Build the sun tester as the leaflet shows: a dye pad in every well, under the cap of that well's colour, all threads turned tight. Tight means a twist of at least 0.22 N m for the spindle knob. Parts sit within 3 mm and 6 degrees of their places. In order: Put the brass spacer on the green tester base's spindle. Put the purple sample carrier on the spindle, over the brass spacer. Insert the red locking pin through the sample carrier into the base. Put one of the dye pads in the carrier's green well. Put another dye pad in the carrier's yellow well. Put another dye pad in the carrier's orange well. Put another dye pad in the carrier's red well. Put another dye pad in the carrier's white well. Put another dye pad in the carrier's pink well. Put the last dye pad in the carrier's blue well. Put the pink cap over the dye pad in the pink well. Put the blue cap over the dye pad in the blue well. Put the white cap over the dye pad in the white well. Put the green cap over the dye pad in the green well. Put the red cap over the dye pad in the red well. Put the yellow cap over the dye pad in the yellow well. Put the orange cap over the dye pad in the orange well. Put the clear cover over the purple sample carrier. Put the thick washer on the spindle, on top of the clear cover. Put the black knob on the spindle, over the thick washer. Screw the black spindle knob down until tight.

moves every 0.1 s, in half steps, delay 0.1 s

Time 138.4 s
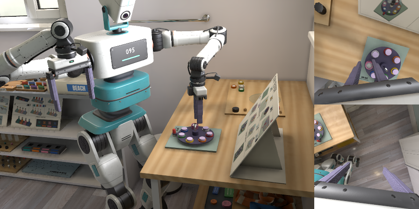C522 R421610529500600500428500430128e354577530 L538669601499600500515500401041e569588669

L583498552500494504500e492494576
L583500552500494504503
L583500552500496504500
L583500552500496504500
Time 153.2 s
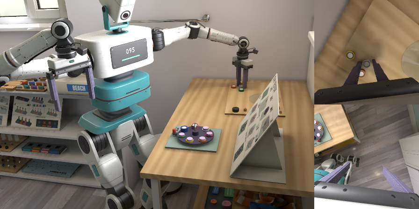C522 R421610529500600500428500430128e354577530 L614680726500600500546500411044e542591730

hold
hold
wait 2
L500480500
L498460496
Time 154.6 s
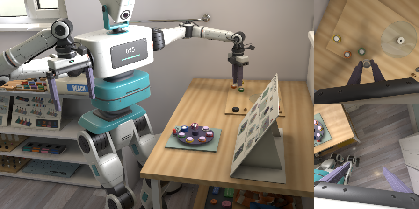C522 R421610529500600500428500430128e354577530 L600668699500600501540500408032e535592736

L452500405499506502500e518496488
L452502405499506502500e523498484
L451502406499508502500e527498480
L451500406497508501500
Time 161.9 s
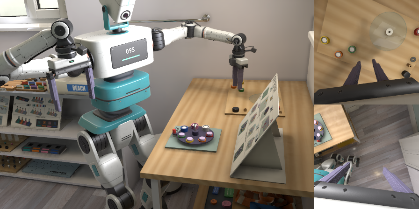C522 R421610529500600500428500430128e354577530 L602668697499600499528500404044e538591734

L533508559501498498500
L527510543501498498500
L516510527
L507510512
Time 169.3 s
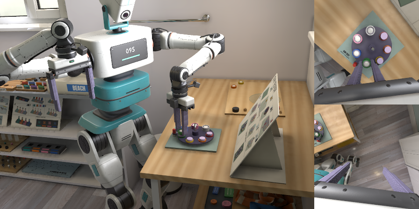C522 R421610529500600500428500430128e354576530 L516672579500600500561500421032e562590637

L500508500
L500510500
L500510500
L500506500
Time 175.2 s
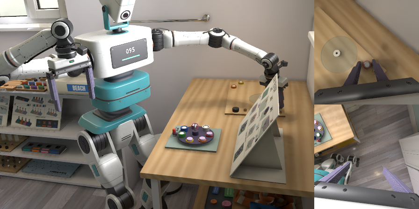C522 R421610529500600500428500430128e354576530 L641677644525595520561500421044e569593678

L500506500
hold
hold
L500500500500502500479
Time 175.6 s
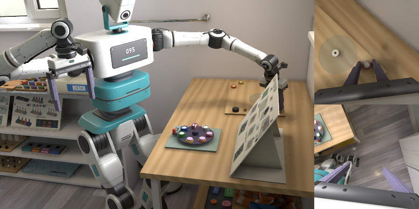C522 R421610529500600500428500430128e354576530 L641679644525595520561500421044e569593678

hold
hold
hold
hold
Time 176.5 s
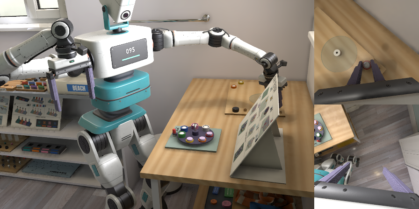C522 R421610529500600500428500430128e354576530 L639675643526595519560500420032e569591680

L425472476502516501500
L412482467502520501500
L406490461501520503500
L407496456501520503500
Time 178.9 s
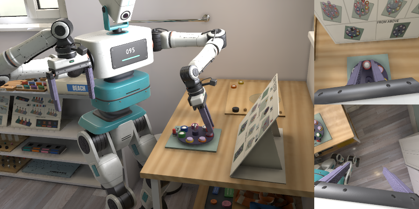C522 R421610529500600500428500430128e354577530 L548669577532595493479500402032e564587644

hold
L500500500
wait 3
L500506500
L500510500
L500510500
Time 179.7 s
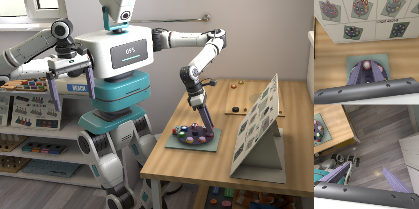C522 R421610529500600500428500430128e354577530 L548670577532595493479500402032e564587644

L500510500
L500510500
L500508500
L500510500
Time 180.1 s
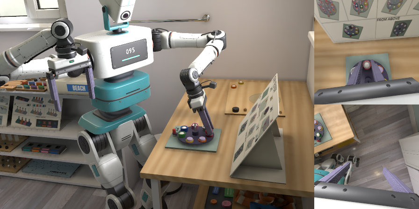C522 R421610529500600500428500430128e354577530 L548672577532595493479500402032e564588644

L502510501
L502506501
hold
hold
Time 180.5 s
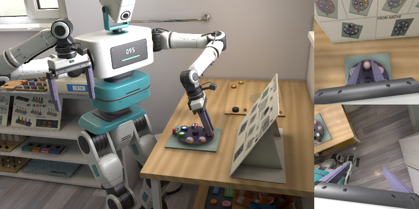C522 R421610529500600500428500430128e354577530 L548674577532595493479500402032e564589644

L500500500500500500510
L500500500500500500509
hold
hold
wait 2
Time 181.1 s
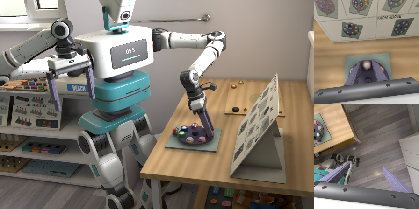C522 R421610529500600500428500430128e354577530 L548674577532595493479500402041e564589644

L500498500
L500482500
L501464503
L507458519502496501500
L517460540502492501500
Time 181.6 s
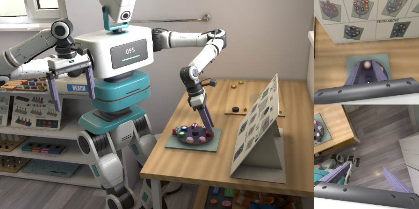C522 R421610529500600500428500430128e354577530 L548667579531595494480500402041e565586646

L530472567501488503500
L536488588501484503503
L539496594501482503500
L539498594501484503500
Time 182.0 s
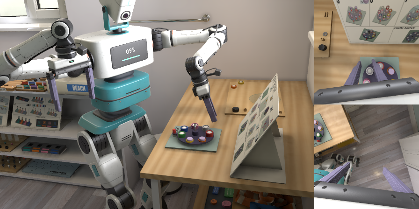C522 R421610529500600500428500430128e354577530 L556663596530595497491499400041e569584664

L540500597502484501500
L540500597502482501500
L539500594501482503500e484500602
L540500593502482504500e478500600
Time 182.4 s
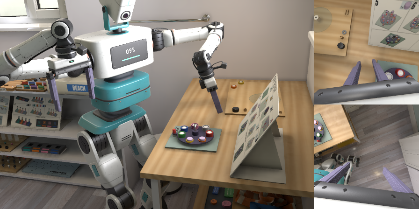C522 R421610529500600500428500430128e354577530 L565663618529596500504499400044e567585688

L541500595502482504500e469506599
L541500595502482501500
L539500594502482501500
L539500594501482503500
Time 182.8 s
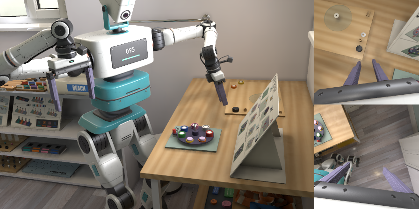C522 R421610529500600500428500430128e354577530 L574663639526596504517500402044e559587710

L539500594501484503500
L541500595502484501500
L541500595502482501500
L539500594501482503500
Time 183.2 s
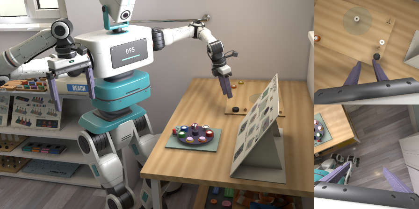C522 R421610529500600500428500430128e354577530 L582663658524597507528500404044e549589724

L539500594499482502500e445514545
L539500594499482502500e450516537
L540500593501482503500e456516531
L540500593502484501500
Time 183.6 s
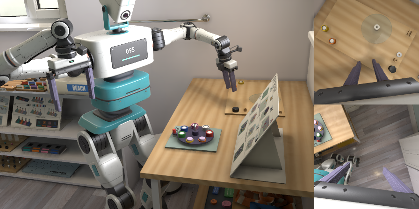C522 R421610529500600500428500430128e354577530 L590663679520598509541500409044e536592735

L539500594500484500500
L539500594500482500500
L539500594501482503500
L540500593499482502500e490506505
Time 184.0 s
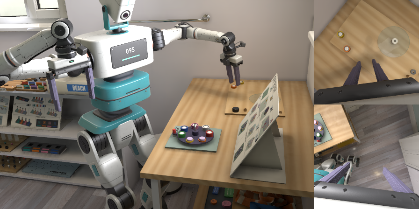C522 R421610529500600500428500430128e354577530 L600663703517598511554500416044e528594740

L540500593500482500500e493508503
L539500594500484500500e500502500
L539502594500484500500e510500495
L540506593500482500500e514498493
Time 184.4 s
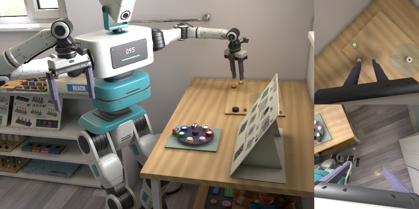C522 R421610529500600500428500430128e354577530 L608663721514598512564500423044e528595740

L538510584500484500500e522498488
L532514576502486501500e526496486
L527520558500490500500e523494486
L517526540500494500500e518502488
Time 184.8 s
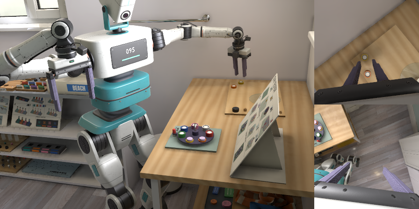C522 R421610529500600500428500430128e354577530 L616667740511599512573500431044e534594737

L510522521501496498500
L506514506
hold
L501500498
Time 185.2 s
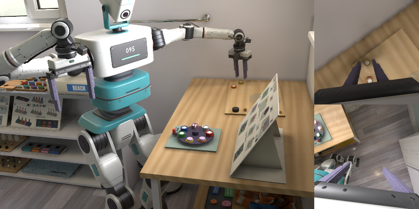C522 R421610529500600500428500430128e354576530 L617670743511599512574500433044e535594735

hold
hold
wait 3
L500514500
L501526498
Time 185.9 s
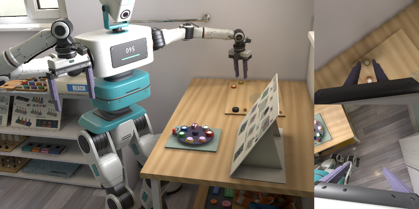C522 R421610529500600500428500430128e354576530 L617671743512598513574500433044e535594735

L501530498
L500528500
L499522502
L499516502
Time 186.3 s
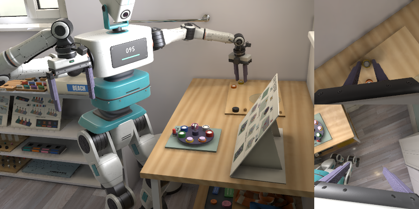C522 R421610529500600500428500430128e354576530 L617677743512599513574500433044e536594735

L500510500
L501506498
hold
L500502500
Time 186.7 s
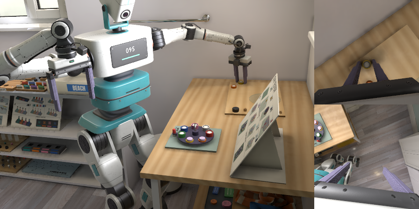C522 R421610529500600500428500430128e354576530 L617679743512599513574500433044e537594734

L500500500500500500479
hold
L500500500
hold
hold
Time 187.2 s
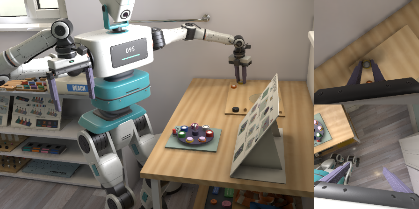C522 R421610529500600500428500430128e354576530 L617679743512599513574500433032e537594734

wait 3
L498482499
L496460495
L493444486500502500500
L486436474e480506513
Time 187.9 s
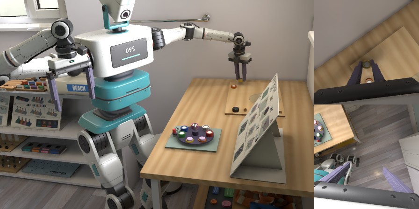C522 R421610529500600500428500430128e354576530 L617671741512598512573499432032e534593736

L474436452501506503500
L464444431501508503500
L455462419499508502500
L452480412499510502500e478504512
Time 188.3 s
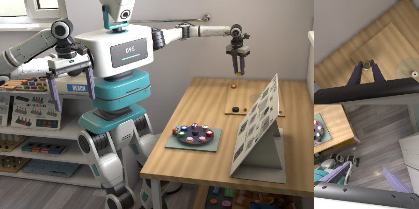C522 R421610529500600500428500430128e354576530 L611660730513598513570500429032e530594739

L450492408499512502500e486506507
L451498406499510502500e493504503
L452502405499510502500e504500498
L449504405498512503500e507498497
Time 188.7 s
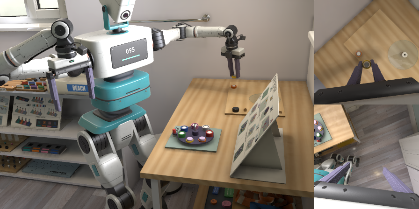C522 R421610529500600500428500430128e354576530 L600658710514598512565500424032e526595741

L449502405498512503500e514498493
L449502405499510502500e521496490
L451502406499510502500e530494483
L451502406499510502500e534496481
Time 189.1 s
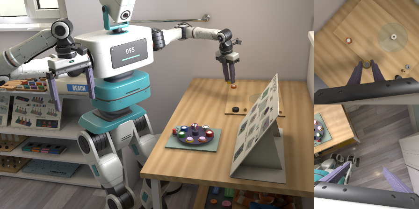C522 R421610529500600500428500430128e354576530 L589658689515598511558500419032e529594739

L451500406499512502500
L451500406499512502500
L450502408499510502500
L452500409497510501500
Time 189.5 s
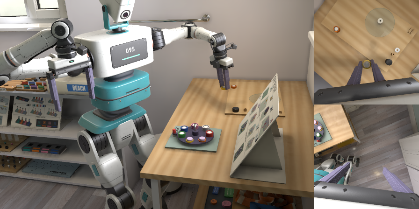C522 R421610529500600500428500430128e354576530 L577658666515598510550501414032e542591731

L453500407497510501500
L453500407499510502500
L452500409499512502500
L452500409499512502500
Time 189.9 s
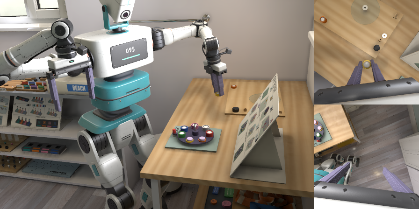C522 R421610529500600500428500430128e354576530 L566658646516598508543501410032e556587715

L450500408499510502500
L453500407497510501500e545482398
L452500409497512501500e536478397
L452498409499512502500
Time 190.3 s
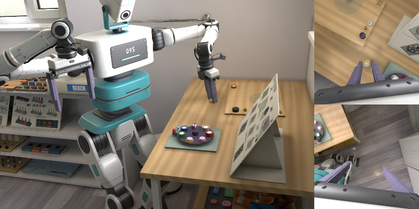C522 R421610529500600500428500430128e354576530 L555658625516598507535500406032e566583692

L453500407499510502500
L453502407498510499500
L452500409498510499500
L452498409499512502500
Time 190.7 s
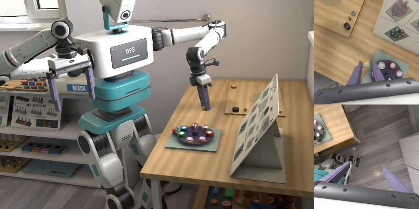C522 R421610529500600500428500430128e354576530 L545658607517598506529501404032e569582672

L452500409499512502500
L452502409497510501500
L453504407497510501500e469500404
L453510410498510499500e463500407
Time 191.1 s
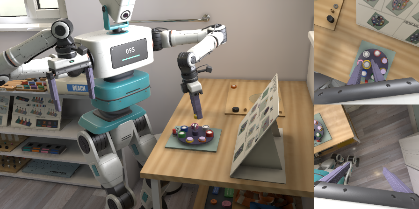C522 R421610529500600500428500430128e354576530 L534658587516599504521501402032e566582648

L458520418498510499500
L464530431497510501500
L477538454
L491542477
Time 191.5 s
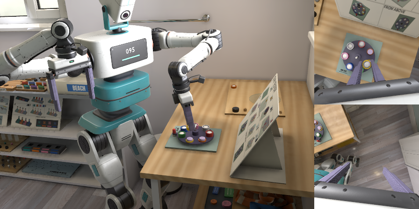C522 R421610529500600500428500430128e354576530 L525665569517599503514501401032e556585628

L498532492
L500518500500502500500
hold
L500502500
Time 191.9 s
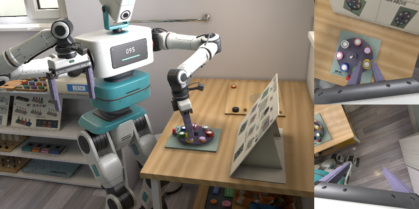C522 R421610529500600500428500430128e354576530 L525670568517599503513501401032e555588627

hold
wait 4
L502504501
L502508501
L500510500
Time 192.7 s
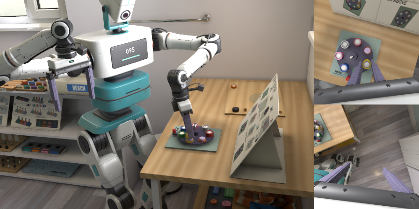C522 R421610529500600500428500430128e354577530 L525670568517599503513501401032e555588627

L500510500
L500508500
L500508500
L500510500
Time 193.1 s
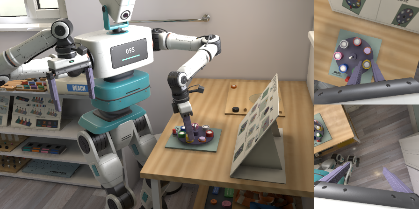C522 R421610529500600500428500430128e354577530 L525672568517599503513501401032e555589627

L500512500
hold
hold
hold
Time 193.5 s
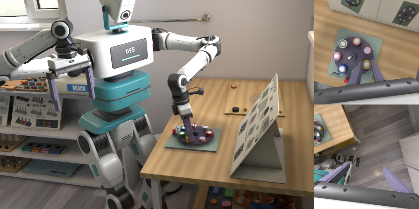C522 R421610529500600500428500430128e354577530 L525674568517599503513501401032e555590627

L500500500500500500510
L500500500500500500509
hold
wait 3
L500490500
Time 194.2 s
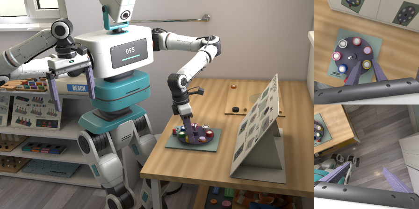C522 R421610529500600500428500430128e354576530 L525674568517599503513501401041e555590627

L500472500
L501450503
L503434507
L513440528499498502500
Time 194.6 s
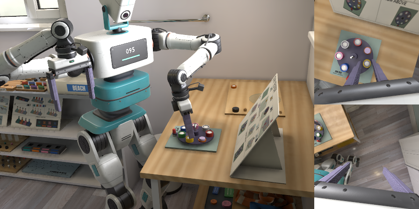C522 R421610529500600500428500430128e354576530 L525668569517599503513500401041e556587627

L531464563
L543484588501498503503
L546494594501496503500
L546498594501496503500
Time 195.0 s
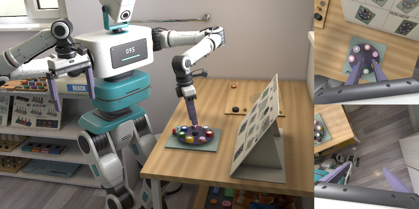C522 R421610529500600500428500430128e354577530 L532658583515599502515499401041e565582647

L548500595502498504500e527496613
L547502597502496504500e517498613
L545502596501496503500e508502620
L546502594501498503500
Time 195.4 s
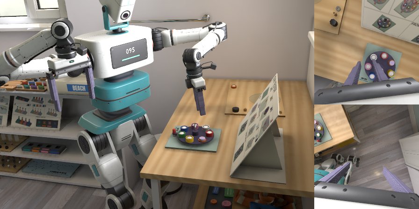C522 R421610529500600500428500430128e354576530 L543658605513599502517499401044e569582673

L546500594502496504500
L546500594
L546500594502496501500
L546500594501496503500
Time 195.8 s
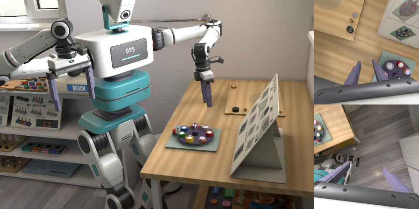C522 R421610529500600500428500430128e354577530 L553658626510599502519500402044e564585700

L546500594
L545502596501498503500
L545500596501496503500
L546500594502496501500
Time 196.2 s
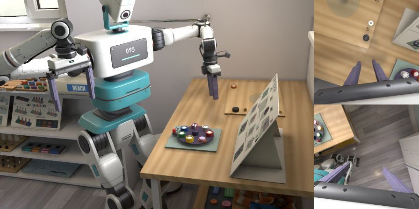C522 R421610529500600500428500430128e354577530 L563659647508600501521499402044e549589723

L547500593502496501500e433522559
L546500594501496503500
L546500594501498503500
L546500594502498501500
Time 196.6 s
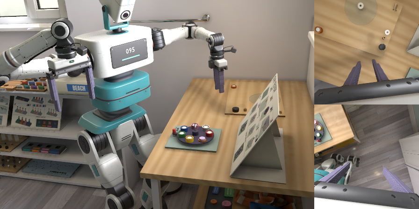C522 R421610529500600500428500430128e354577530 L572658665506600501524499403044e538592734

L546500594502496501500
L546500594501496503500e468508517
L547500593501498503500e475508513
L547500593501498503500e483504508
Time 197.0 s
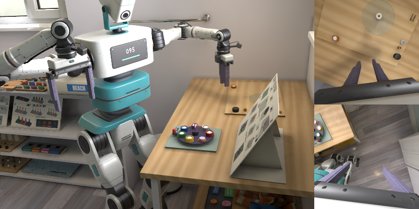C522 R421610529500600500428500430128e354577530 L584659689503600500526500404044e526594741

L546500594502496501500e487504506
L546504594502496501500e493502503
L546510594e503496499
L545520586502498501500e510500495
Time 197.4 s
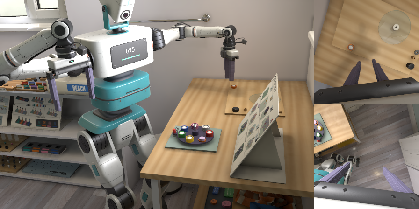C522 R421610529500600500428500430128e354577530 L594659710501600500529500404044e525594741

L539530575502496501500
L531538558500498500500
L521542537
L511536519
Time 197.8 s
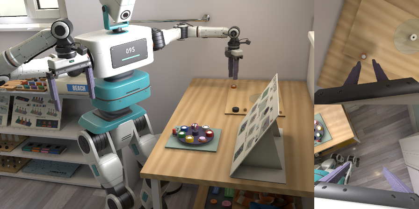C522 R421610529500600500428500430128e354577530 L601665725499600499530499405044e528594740

L504524505
L500512500
L501504498
hold
